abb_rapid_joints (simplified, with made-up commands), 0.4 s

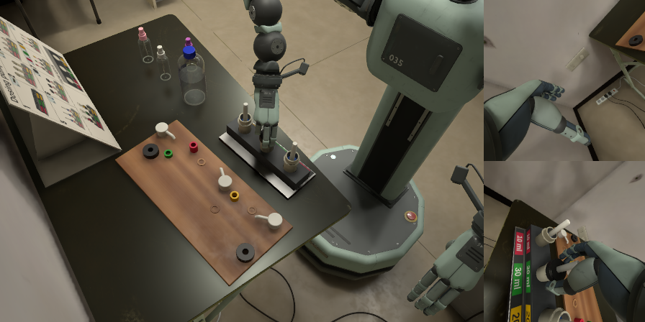R joints 134 57 40 138 32 13 -65, 401 -157 99, 5 0 -100, 71 71 3, 46, tips 13 9 105, 20 69 106, 5 68 106, -8 34 54. L joints 151 55 43 119 60 1 -32, 486 281 216, 0 0 -100, -100 0 0, 81, tips 13 10 103, 18 -89 104, 3 -89 105, -11 -90 102. Torso joints 631. Base. Camera 845 209 827, -39 -40 -83, -73 69 1
T_ROB_R: MoveAbsJ [133.8,57.0,39.6,137.9,32.0,13.0,-65.4], v10, fine, tool0;
T_ROB_R: g_MoveTo 46.5;
T_ROB_R: Set_thumb [12.6,9.3,105.2];
T_ROB_R: Set_index [20.5,68.6,105.5];
T_ROB_R: Set_middle [5.5,68.3,105.7];
T_ROB_R: Set_ring [-8.3,33.9,53.9];
T_ROB_L: MoveAbsJ [151.1,55.1,42.9,119.3,60.0,0.8,-31.5], v10, fine, tool0;
T_ROB_L: g_MoveTo 80.6;
T_ROB_L: Set_thumb [12.6,10.3,103.3];
T_ROB_L: Set_index [17.7,-89.0,104.3];
T_ROB_L: Set_middle [3.4,-89.5,105.3];
T_ROB_L: Set_ring [-10.6,-90.1,102.1];
Set_torso [631.0];
Set_base [0.0,0.0,0.0];

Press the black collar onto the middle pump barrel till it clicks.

T_ROB_R: MoveAbsJ [136.6,55.5,40.7,136.5,34.3,7.2,-61.6], v40, fine, tool0;
T_ROB_R: g_MoveTo 45.7;
T_ROB_R: Set_thumb [12.6,9.9,105.2];
T_ROB_R: Set_index [20.4,68.8,105.5];
T_ROB_R: Set_middle [5.5,68.4,105.6];
T_ROB_R: Set_ring [-8.2,33.9,55.2];
Set_base [-0.1,0.2,0.0];
